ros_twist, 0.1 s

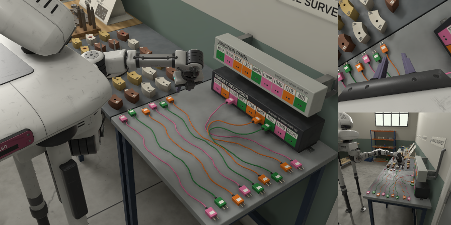R 800 142 92, 23 45 -86, 89 -46 0, 38. Base. Camera -122 -757 941, 54 58 -60, 73 -68 0

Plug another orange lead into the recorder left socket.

twist: {linear: {x: -0.027, y: 0.141, z: -0.101}, angular: {x: -0.02, y: -0.03, z: 0.62}}
gripper: {position: 0.038}
cmd_vel: {linear: {x: 0.000, y: 0.000}, angular: {z: 0.00}}
